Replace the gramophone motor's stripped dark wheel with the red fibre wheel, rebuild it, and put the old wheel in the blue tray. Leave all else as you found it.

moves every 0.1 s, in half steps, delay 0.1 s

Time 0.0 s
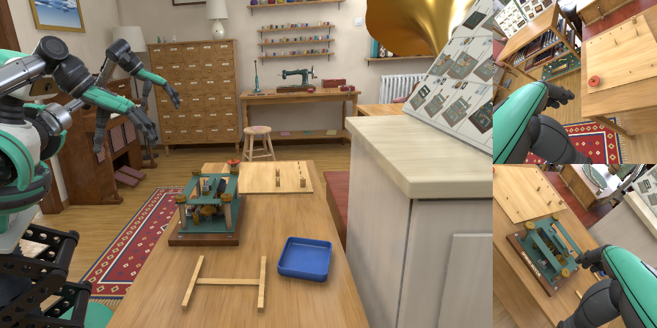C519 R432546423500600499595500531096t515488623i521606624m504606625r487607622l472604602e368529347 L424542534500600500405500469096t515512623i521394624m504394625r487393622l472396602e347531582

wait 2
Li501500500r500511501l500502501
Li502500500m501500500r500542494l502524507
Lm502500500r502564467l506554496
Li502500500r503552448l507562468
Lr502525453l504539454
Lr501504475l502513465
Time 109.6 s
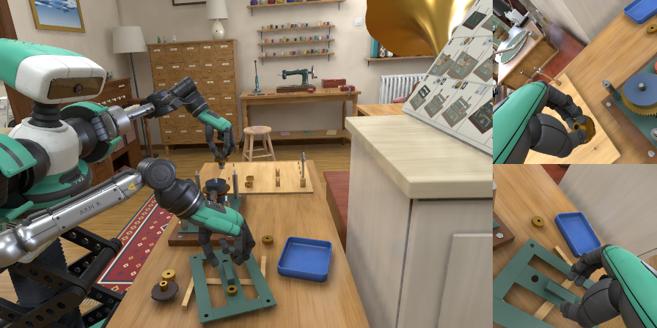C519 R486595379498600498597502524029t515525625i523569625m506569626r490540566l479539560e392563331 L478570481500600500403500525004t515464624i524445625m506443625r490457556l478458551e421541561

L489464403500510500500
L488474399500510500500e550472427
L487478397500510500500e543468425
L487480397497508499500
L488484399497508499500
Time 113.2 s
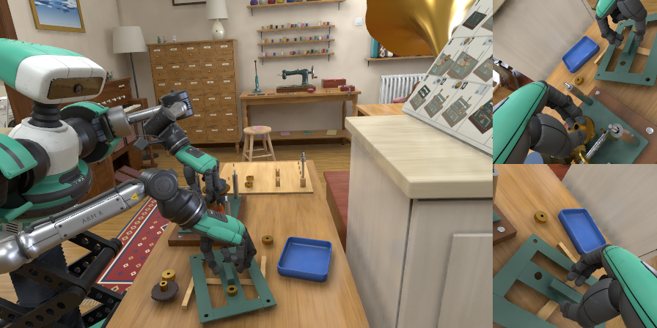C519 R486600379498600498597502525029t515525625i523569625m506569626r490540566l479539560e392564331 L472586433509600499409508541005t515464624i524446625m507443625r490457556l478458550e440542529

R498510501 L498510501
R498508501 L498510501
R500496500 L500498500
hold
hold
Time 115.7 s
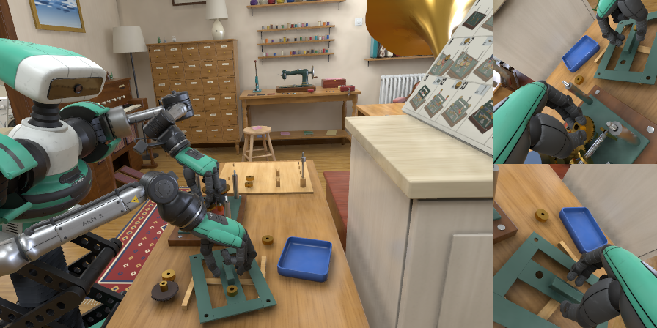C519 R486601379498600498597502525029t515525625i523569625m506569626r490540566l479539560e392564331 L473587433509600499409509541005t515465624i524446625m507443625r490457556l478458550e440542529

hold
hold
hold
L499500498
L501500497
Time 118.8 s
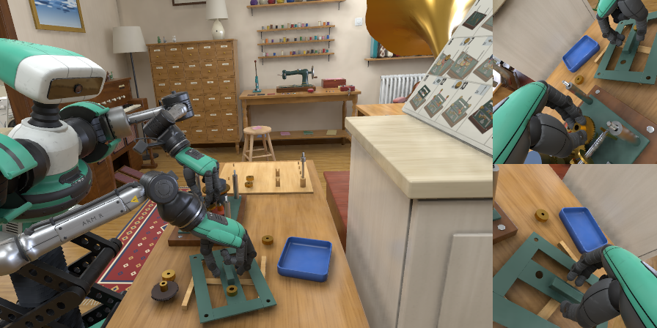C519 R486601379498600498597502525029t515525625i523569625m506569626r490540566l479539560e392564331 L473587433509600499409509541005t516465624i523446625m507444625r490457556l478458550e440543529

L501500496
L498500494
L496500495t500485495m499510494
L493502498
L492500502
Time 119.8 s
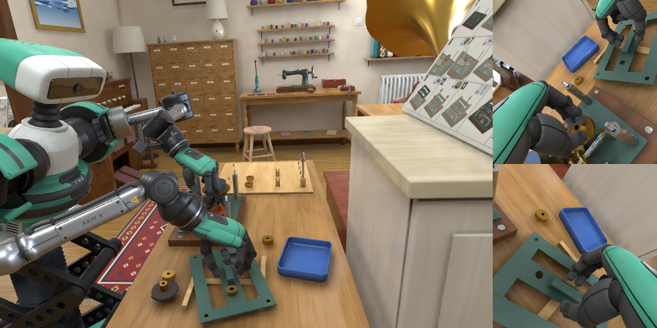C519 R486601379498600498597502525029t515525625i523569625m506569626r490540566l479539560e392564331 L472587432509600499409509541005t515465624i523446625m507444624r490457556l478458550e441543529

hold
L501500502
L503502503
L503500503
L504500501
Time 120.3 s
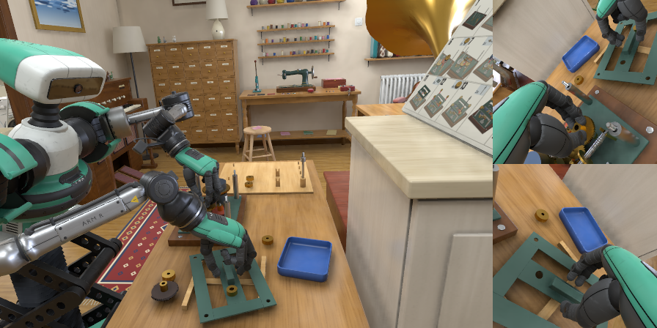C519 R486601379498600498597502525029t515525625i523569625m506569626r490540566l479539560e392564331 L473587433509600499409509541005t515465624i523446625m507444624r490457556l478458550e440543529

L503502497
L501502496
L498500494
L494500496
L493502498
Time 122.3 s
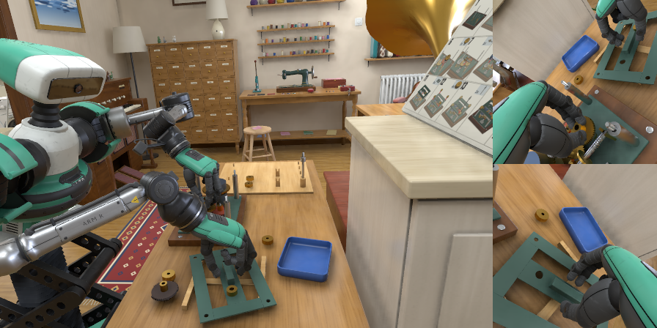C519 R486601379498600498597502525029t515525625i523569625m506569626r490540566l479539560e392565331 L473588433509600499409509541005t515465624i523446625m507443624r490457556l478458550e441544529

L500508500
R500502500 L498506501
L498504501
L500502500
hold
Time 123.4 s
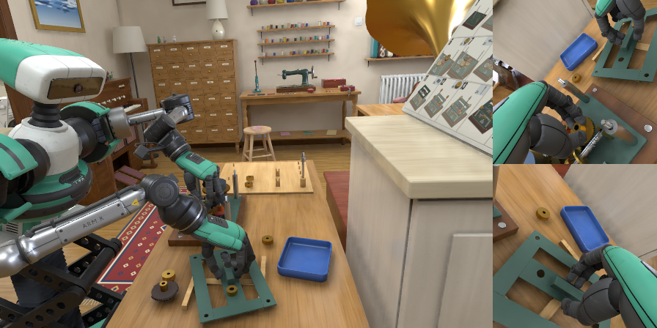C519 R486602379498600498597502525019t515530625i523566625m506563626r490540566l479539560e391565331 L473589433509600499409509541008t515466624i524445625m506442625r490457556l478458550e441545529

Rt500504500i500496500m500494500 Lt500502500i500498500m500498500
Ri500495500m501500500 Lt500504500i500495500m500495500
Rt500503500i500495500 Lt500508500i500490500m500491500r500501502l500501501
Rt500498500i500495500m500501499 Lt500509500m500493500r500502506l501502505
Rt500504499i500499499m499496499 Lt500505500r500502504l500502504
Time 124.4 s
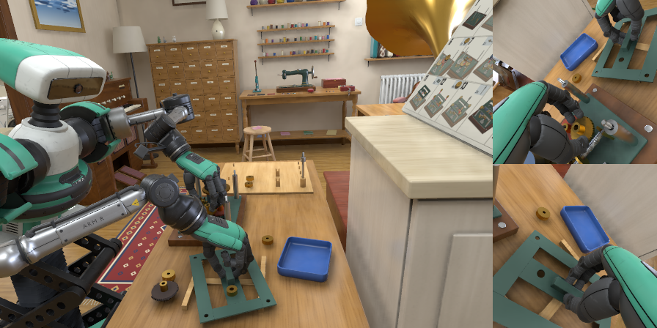C519 R486602379498600498597502525008t515536624i524559625m506559625r490540563l479539557e391565331 L473589433509600499409509541026t515474624i524433625m507433625r490460565l479461558e441545529

Ri498489496l500500498
Rr500500497l500500498
Lt500503501i500497501m500497501
R498494501t502523491r500501497l500501498 L498494501t500506501i500495500m500495501
R498488501 L498486501t500507501i500495500
R500482500 L498470501t500507501
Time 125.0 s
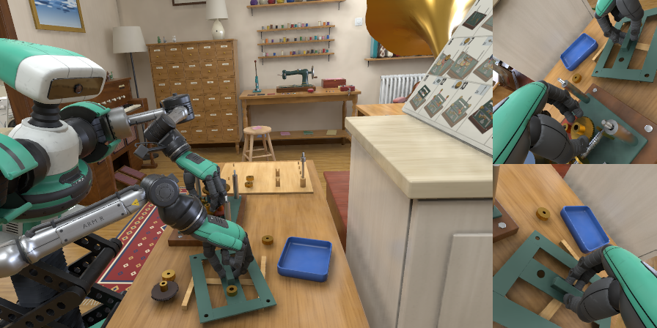C519 R486602379498600498597503525008t515535624i523559625m505559625r490541558l479541553e391565331 L473588433509600499409509541033t515477625i524429625m507429626r490460566l479461559e441544529

R500478500r499501499l500501498 L500454500t500503500
R499474503 L498434501t500499499
R499466503 L499422503500502500500e492462496
R499456503500502500500r500501499 L503426510
R497446505500504500500 L507440523501502502500
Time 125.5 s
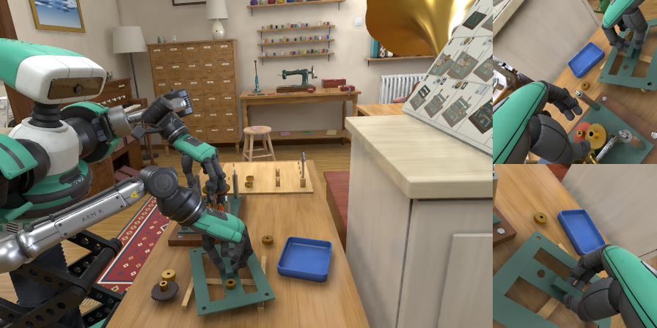C519 R486595379498600498597502525008t515535624i523559625m505559625r490542557l478542551e393563331 L473572433509600499410509542036t515479624i524428625m507428626r490460566l479461559e439537529

R496438514500506500500 L514464544
R493432523500508500500 L523484564501502502500
R490436535500508500500 L529502583499502503500
R489440544500508500500 L533510596499502504500e467520578
R488450552500508500500 L535514602501504504500
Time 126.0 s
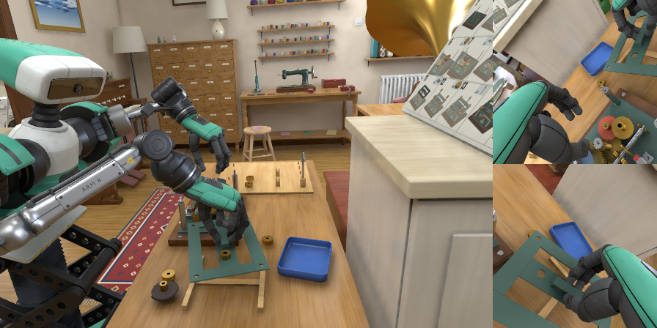C519 R485582384498600499598502519008t515535624i523559625m505559625r490542556l478542551e398561334 L478569448507600499410507543036t515479624i524428625m507428626r490460566l479461559e434540543

R488456559500510500500 L536516604501504504500
R487468563500508500500 L536518604
R486474568500508500500 L538520603501502502500
R484480568498508501500e540486527 L537526601501504504500e455520555
R485484570498508501500e542486531 L537532600
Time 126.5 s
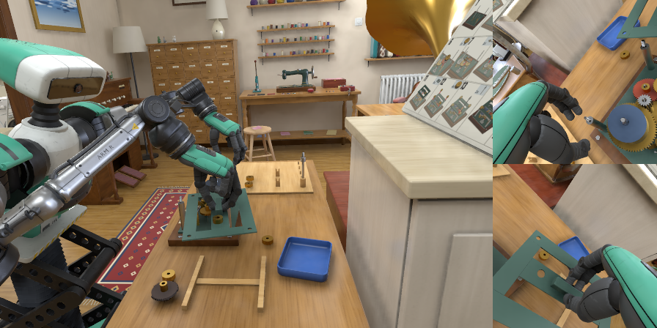C519 R482573400498600499599502511008t515535624i523559625m505559625r490542556l478542551e408558340 L487574474504600499411504546036t515479624i524428625m507428626r490460566l479461559e423546560

R485486570500508500500e540488533 L533538596499502503500
R485486570500508500500 L533542594501502502500
R483486571500508500500 L532546591501502504500
R485486570500508500500 L532546584501502504500
R485488570500508500500 L525546570501502502500
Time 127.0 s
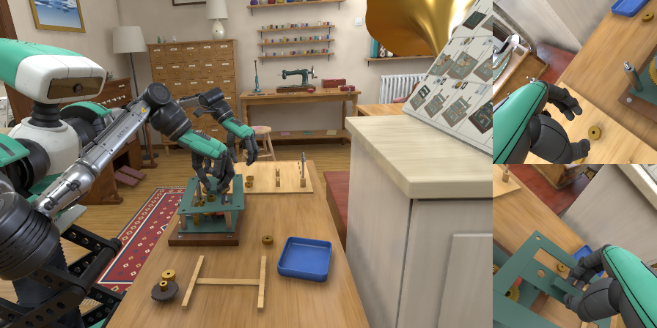C519 R478570418499600498600501504008t515535624i523559625m505559625r490542556l478542551e419555350 L496584499501600500412501548036t515479624i524428625m507428626r490460566l479461559e413552568

R485488570500508500500 L517544551500502500500
R484488568500508500500 L509538529500502500500
R484486566500508500500 L504528513
R486492559500508500500e525472544 L499516503
R488502552500506500500t501524490r500501500e517468532 L498506501
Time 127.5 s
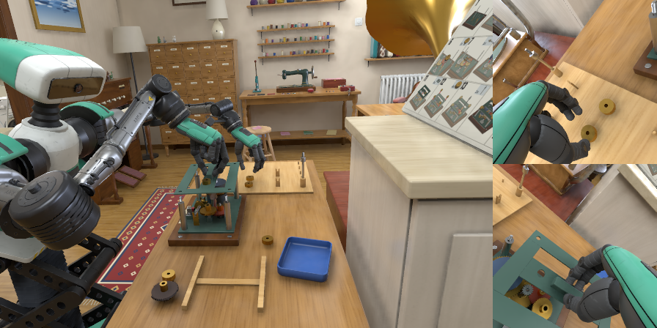C519 R475568435499600498600501496008t515535624i523559625m505559625r490542556l478542551e428551363 L500594508500600500413500549036t515479624i524428625m507428626r490460566l479461559e411555570

R491512539500506500500e511482522
R493522525e507496515
R497520511502504499500
R497514505
R498508501
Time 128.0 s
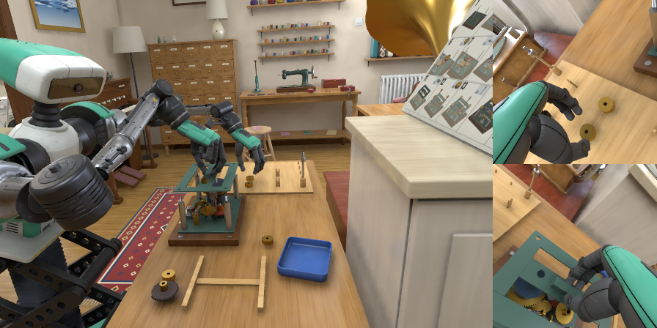C519 R474573443499600498600501492008t515536624i523559625m505559625r490543556l478542551e430550366 L499595508500600500413500549036t515479624i524428625m507428626r490460566l479461559e411555570

hold
hold
hold
R497496499
R497500499
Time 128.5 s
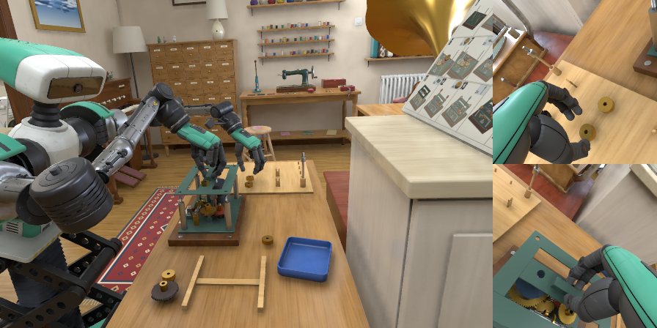C519 R474574443499600498600501492008t515536624i523559625m505559625r490543556l478542551e430550366 L499595508500600500413500549036t515479624i524428625m507428626r490460566l479461559e411555570

R498504501
R498506501i498490496m500487493
R500506500
R499506498
R499506498
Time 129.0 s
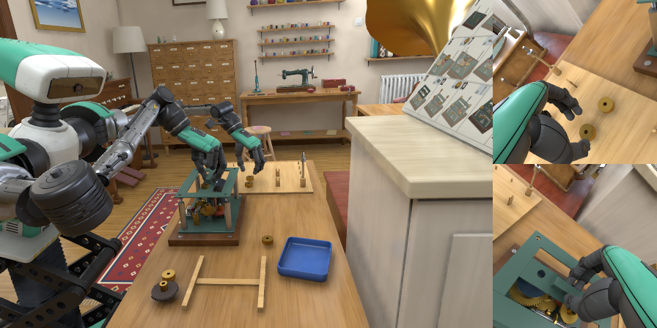C519 R474576443499600498600501492008t515536624i523559625m505559625r490543556l478542551e429551366 L499595508500600500413500549036t515479624i524428625m507428626r490460566l479461559e411555570

R498506501
R498506501
R498508501
R500508500
R498506501
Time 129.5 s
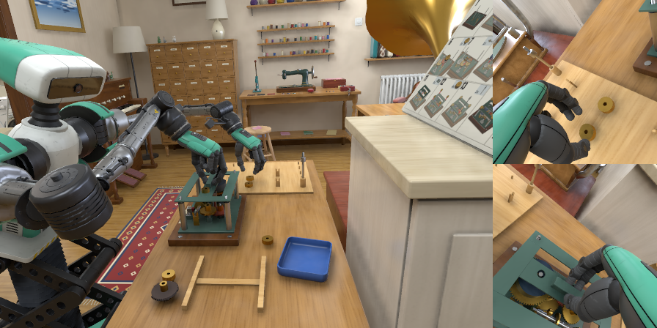C519 R474579443499600498600501492008t515536624i523559625m505559625r490543556l478542551e429553365 L499595508500600500413500549036t515479624i524428625m507428626r490460566l479461559e411555570

R498502501
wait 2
R499500498t501520492i499491497m500489494
Rt500509497i500496499m500495498
Rt500499500i500501500m500501500
R498500501498500501500t500499500
Rt500498500i499502500m500502500
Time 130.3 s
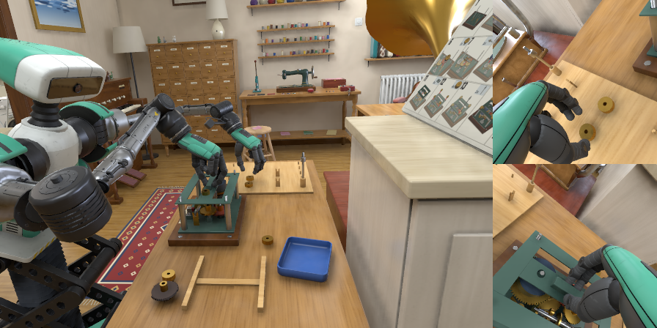C519 R474580443499600498600500492011t515534624i523560625m506560625r490543556l478542551e429553365 L499595508500600500413500549036t515479624i524428625m507428626r490460566l479461559e411555570

Rt500498500i500502500m500502500
Rt500495500i500505500m500504500
Rt500492500i501508500m500507500r500500503l501498503
Ri501506500r500500504l500498505
Rr500499504l500499504
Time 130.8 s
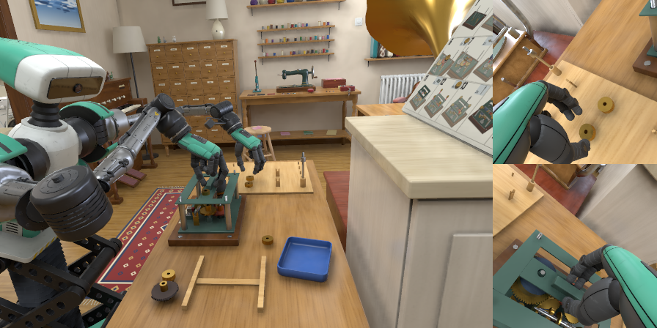C519 R473580443499600498600501492024t515528624i523567625m506566625r490543558l479540552e429553366 L499595508500600500413500549036t515479624i524428625m507428626r490460566l479461559e411555570

R500498500m501502500r500498506l500500502
R500494500r500498504l500500502
R500486500r500500502
R500474500r500500502
R499462498500496500500l501500502
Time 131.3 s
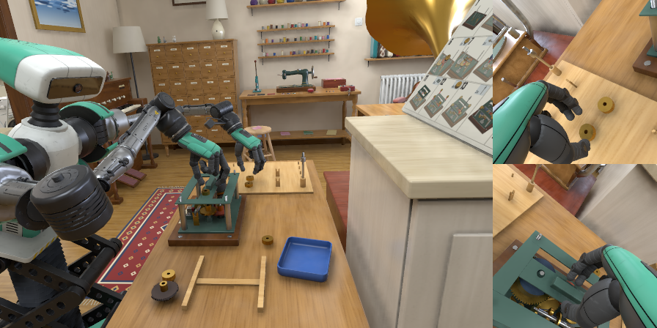C519 R474579443499600498600501492029t515525624i524569625m507569625r490541564l478540557e430552366 L499595508500600500413500549036t515479624i524428625m507428626r490460566l479461559e411555570

R506458492500494500500
R516460484500492500500r500499501
R531476473500490500500l500500501
R544492460500486500500
R557510448500484500500e479508461
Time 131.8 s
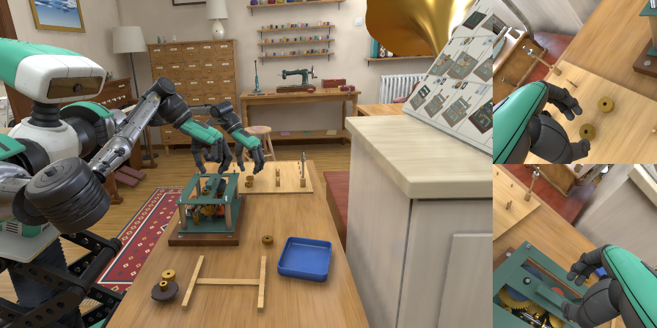C519 R478570439499600497600501498029t515525624i524569625m507569625r490540566l479540559e428551363 L499595508500600500413500549036t515479624i524428625m507428626r490460566l479461559e411555570

R567516440502482499500
R572524437502482499500
R572532437501480497500
R569546440499480498500
R562560444500480500500
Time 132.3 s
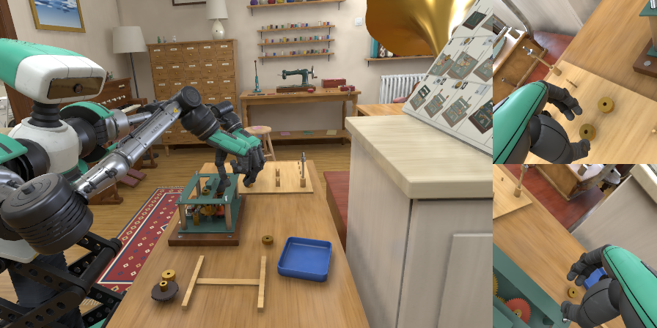C519 R495577424498600498599502516029t515525624i524569625m507569625r490540566l479540559e423556355 L499595508500600500413500549036t515479624i524428625m507428626r490460566l479461559e411555570

R552568454500480500500
R541570464501482497500
R529564474501486497500
R521556481499488498500e494518494
R511540490500492500500
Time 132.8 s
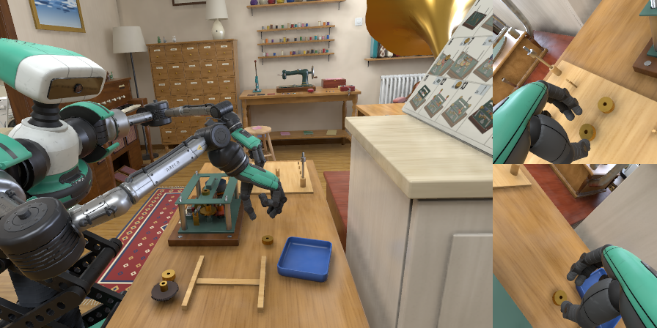C519 R507595413498600498595502532029t515525624i524569625m507569625r490540566l479540559e421563353 L499595508500600500413500549036t515479624i524428625m507428626r490460566l479461559e411555570

R504528494500494500500
R500514500
R500506500
hold
hold
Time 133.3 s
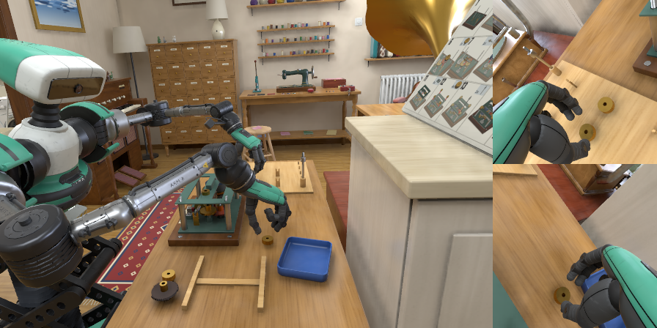C519 R507599413498600498594503535029t515525624i524569625m507569625r490540566l479540559e421564353 L499595508500600500413500549036t515479624i524428625m507428626r490460566l479461559e411555570

R498504501t500498500i500502500m500502500 L500504500
R498510501t500497500i500503500m500503500 L498510501
R499518498 L499518503501500502500
R499522498 L499524503
R500522500 L500524500
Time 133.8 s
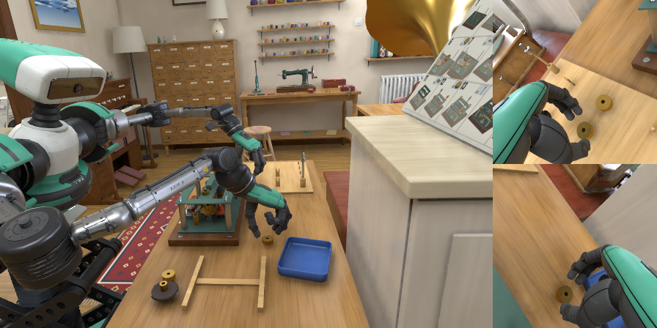C519 R507603412498600498594503535035t514522624i524572625m507572625r490540566l479540559e420566353 L499599509499600500413499549036t515479624i524428625m507428626r490460566l479461559e411556570

R498520501 L500520500
R500514500 L500514500
R499510498 L498510501
R500504500
hold
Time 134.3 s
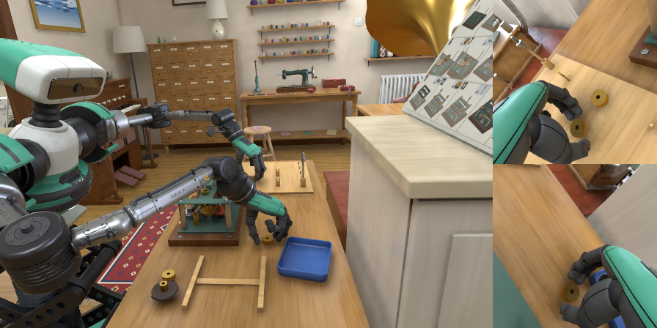C519 R507606412498600498594503535035t514522624i524572625m507572625r490540566l479540559e420567352 L499602509499600500413499549036t515479624i524428625m507428626r490460566l479461559e411557570

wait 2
Rt501503500i500498500m500497500 Lt500498500i500503500m500504500
Rt501505500i500496500m500495500 Lt500496500i500505500m500506500
Ri500496500 Lt500496500i500505500
Rt500504500i500496500m500495500 Lt500496500i500505500m500506499
Rt500503500i500496500m500495500 Lt500497500i500505500m500506500
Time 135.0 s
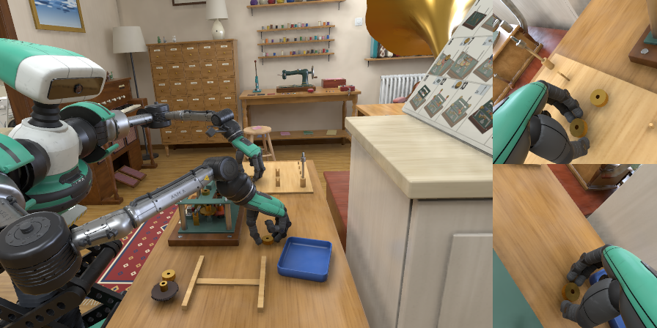C519 R507606413498600498594502535025t515527624i524568625m507567625r490540566l479540559e420567353 L499602509500600500413499549026t515475624i524433625m507434626r490460566l479461559e410557570

Rt500503500i500496500m500495500 Lt500497500i500505500m500506500
Rt500503500i500496500m500495500 Lt500496500i500505500m500505500
Rt500499500i500496500m499500500 Lt500501500i500505500m500500499
Ri500496500m500501499 Li500506500
Ri500495500 Lt500495499i499502499m499504498
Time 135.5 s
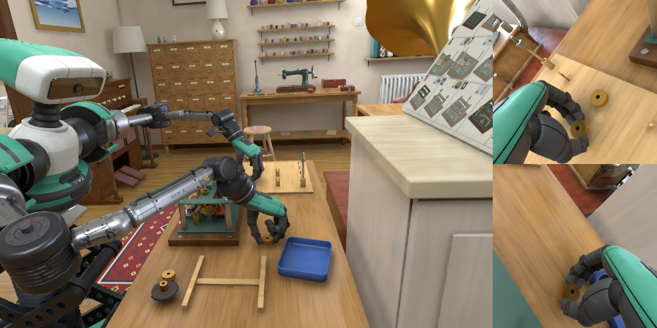C519 R507606413498600498594502535021t515527624i524563625m506564626r490540566l479540559e420567353 L499602509500600500413500549021t515474625i524439626m507438626r490460566l479461559e411557570

Rt500506499i499499500m500496499 Lt501487497i499503498m499507498r500500498l500500498
Rt501512498i499498499m500493499r500500498l500500498 Lr500500497
Rt501511498i499499499m500494499r500500497 Lt501487497i499504499l501500497
Ri499497499l501500497 Lt501487497i499505499m500507498r500500497
Rt501510497i499496498m499494497r500500497 Lr500500497l501499498
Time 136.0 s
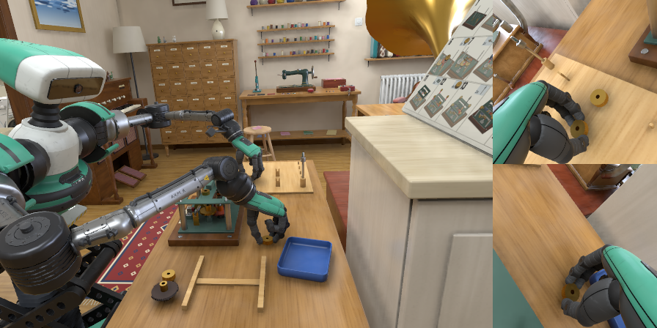C519 R507606413498600498594502535019t515529624i524562625m507563626r490540564l478540557e420567353 L499602509500600500413499549018t516472624i524439625m506439625r490460563l479461557e410557570

Rt501512497i499495498m499493497r500500497l501501498 Li499506498l500500498
Rl500501498 Lt500487497r500500497l500500498
R500498500m500494498r500500497l500500498 L500498500m500508497l500500498
R500492500l500500498 L500492500t500486496r500499497l500499498
R498482501500498500500r500501497l500501498 L499484498l500499498
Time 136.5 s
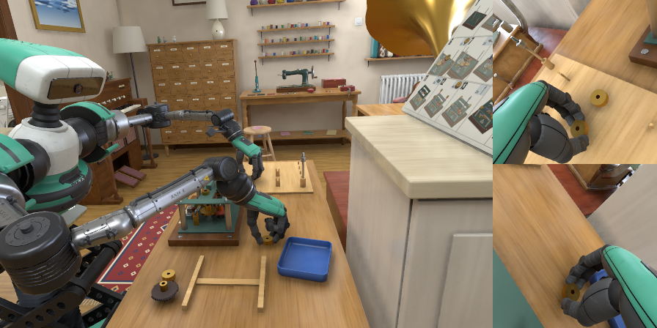C519 R507606413498600498594503535018t515529624i523562625m506563625r490540560l479540554e420567353 L499602509500600500413499549018t516473624i523440625m506439626r490460559l479460553e411557570

R494466502500496500500 L499468498r500499498
R489450504500492500500 L498454494500502500500e505482496
R479428507500490500500t500511497r499501498l500501498 L494442483500506500500r500499499l500499499
R466414511500488500500 L491438465500508500500
R456406514500486500500t500512497 L485442442500510500500
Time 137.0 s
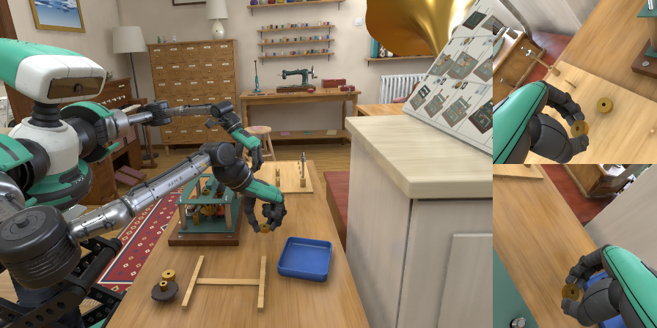C519 R504593414498600498592503540018t515529624i523562625m506563625r490541557l478542551e420562352 L499591506500600500414500551018t515472624i524440625m507439626r490459557l478459551e412553569

R451406518500484500500t501514496i499494499m500492497r500502499e497462490 L481446422500512500500m499508496r500499499
R444418520500484500500t501516495i499494498m500491496 L477446411500512500500
R438440522500486500500i499493498 L476448407500512500500e541474464
R440464522501488502500t501516495 L479446408500512500500e541472459
R449484519501492502500 L477450411500512500500e539474458
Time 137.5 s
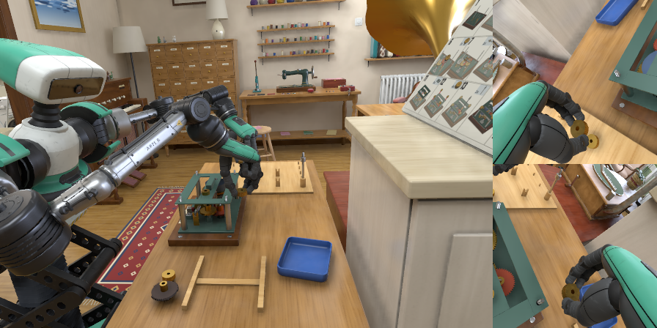C519 R489574419499600498585502552018t515529624i523561625m506563625r490543556l478542551e418556348 L493576483500600500421500561018t516472624i524440625m506439625r490458556l478458551e422548561

R466502511501494502500 L480458420498510501500e535480459
R481514506t501513496i499495498m499492497 L484468432498508501500e528480464
Rt500511497i500496499m500493497 L487484447500508500500t500485496i499506498m500509496r499499500
R498504501500498500500 L489500459500506500500
L494514477498504501500
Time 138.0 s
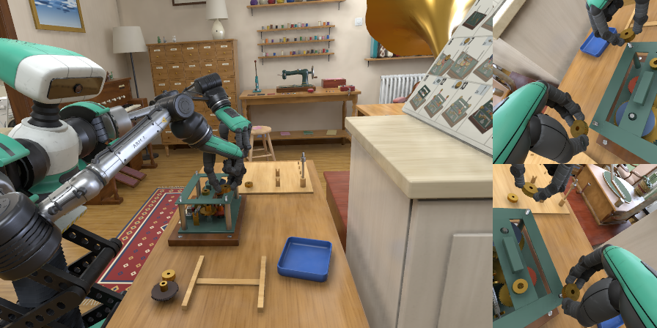C519 R485575421499600498584502555018t515529624i524562625m507563625r490543556l478542551e416556347 L489570467499600500425499567018t515472624i524440625m506439625r490457556l478458551e429544552

L497518490t500484496
L499514498499502498500
Lt500483495i499507498
hold
L498498501m499510496
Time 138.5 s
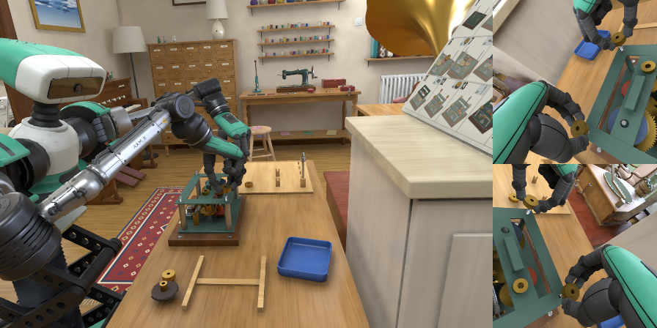C519 R485575421499600498583502555018t515529624i524562625m507563625r490543556l478542551e416556347 L489573465500600500426500568018t515472624i524440625m506439625r489457556l478458551e429545552

R500500500
R501504502499500498500 L500502500
R499508503499500496500 L499506498501500496500
R498510501498502494500 L499510498502500493500
R497508499498502494500t501511497 L499510498504498492500
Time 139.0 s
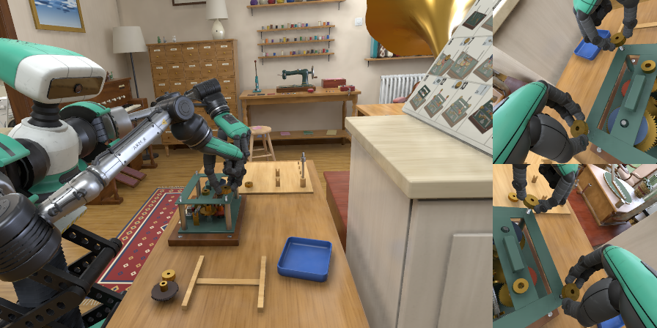C519 R485576421500600497584501555018t515529624i524562625m507563625r490543556l478542551e416557346 L489574465502600500426501568017t515472624i524440625m506439625r489457556l478458551e429546553

R498508501 L500510500
R500510500 L498510501
R500510500 L498512501
R500508500 L500510500
hold
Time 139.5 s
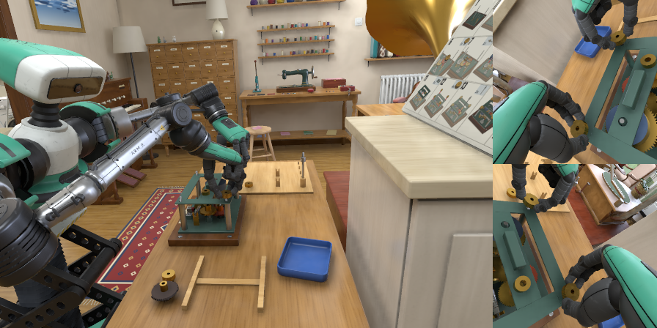C519 R485579421502600497584500554018t515529624i524562625m507563625r490543556l478542551e415558346 L490577465504600502426502567017t515472624i524440625m506439625r489457556l478458551e429547553

hold
Rt502512497m499492497
Rt502511497i499496499
Rt501509498i499497499m499494498 L498498501t500488497i499505498m500508496
Rt500503499i500499499m500498499 Lt500496499i500502499m500503499
Rt499500500i500501500m501501500 Lt500501500i500499500m500499500
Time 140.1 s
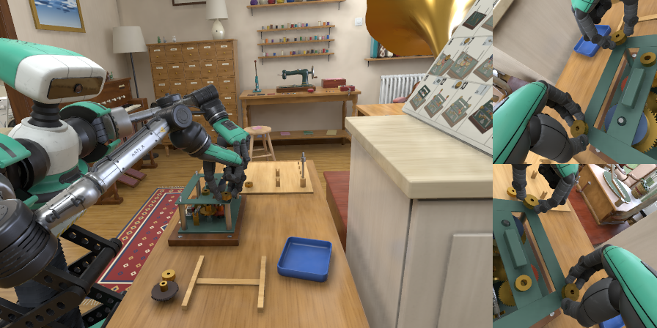C519 R485579421502600497584500554019t515528624i524562625m506562625r490543556l478542551e415558346 L490577465504600501426502567018t515472624i524439625m506439626r489457556l478458551e429547553

R498500501t500499500i500501500m501502500 Lt500501500i500499500m500499500
Rt500498500i500502500m500502500 Lt500502500i500498500m500498500
Rt500498500i500503500m500503500 Lt500502500i500498500m500498500
Rt500496500i500506500m500506500r500499501l500499501 Lt500505500i500493500m500493500r500501501l500501501
Rt500497500i500506500m500505500r500499502 Lt500504500i500493500m500493499r500500503l500500503
Rt500498500r500498506l501498505 Lt500501500m500495499r500501504l500501504
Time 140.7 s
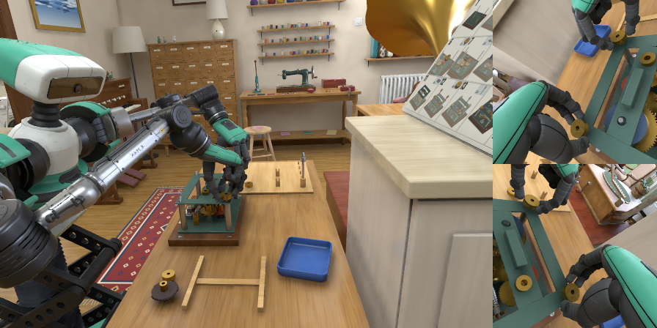C519 R485579421502600497584500554028t515524624i524567625m507568625r490543556l478542551e415558346 L489577465504600501426502567028t515476624i524434626m506433626r490458557l478459551e429547553

R500498500r500499504l500499504 Lr501503505l501502506
Rr500497504l501498506 Lr500502506
R500498500501500504500r500499505 L498498501499500504500m501500500l501500502
R499500492502498506500l501499504 L503498501497502509500r500499503l501500502
R501498464502498506500 L529500505r500500502
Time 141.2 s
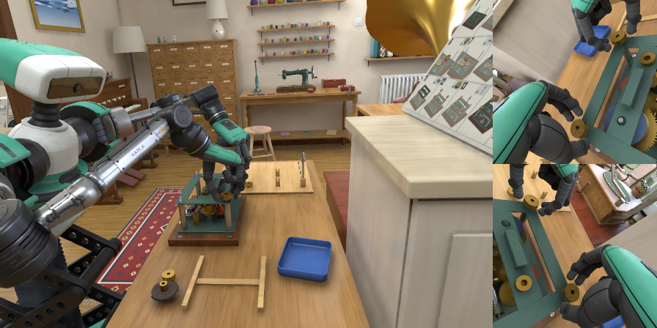C519 R485579421500600497584501555032t515523624i524570625m507570625r490540563l479539558e415558346 L489577465502600501426501567032t515477624i524430625m506430625r490460564l478460558e429547552

R506498441501500502500r500500502 L549500514499500503500
R529498472i499499500r500500501 L520500536
R543502524 L474498550
R520500556 L451498522e470496537
R484500556 L448500477
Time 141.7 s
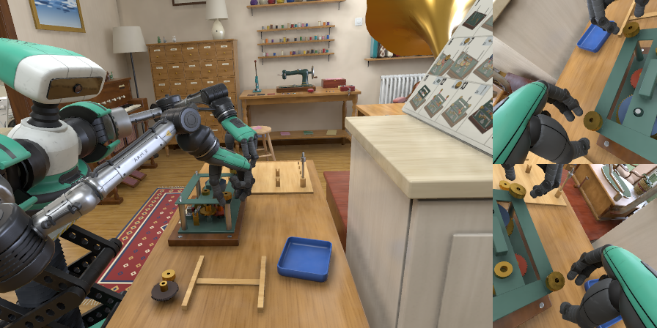C519 R491580418499600498584502555032t515523624i524570625m507570625r490540566l479539560e417559348 L491577472500600500426500567032t515477624i524430626m507430625r490460566l479461559e426548557

R467500548500500500500e509492510 L444500445
R461498548t508504500 L441500435i501509499
R442496527t512510500 L482500445i500508499m501506499
R433496494t509512499 L538500460i500502500m500505499
R472500459t502503500 L558502490m500501500
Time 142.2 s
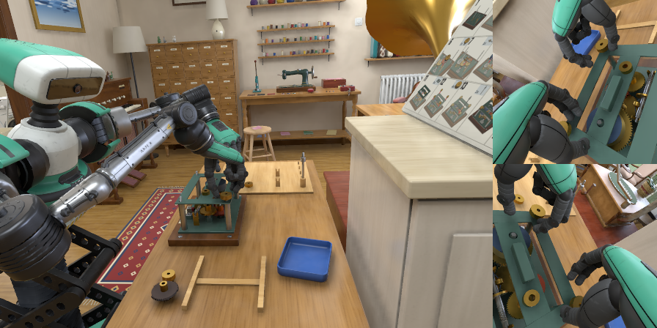C519 R480579427499600497583502555031t516523624i523570625m507570625r490540566l479539560e415558346 L484577461500600500426500567031t515477624i524431625m507430625r490460566l479461559e431546550

R519502441t499499500 L547500521i500499500
R538498435t497498500 L540498540i500499500
R542498434m498492498 L540498546t495498500
R552502473m498489497 L512500555t491493499e475498533
R555504522i498489499m499496499 L471500554t495494499
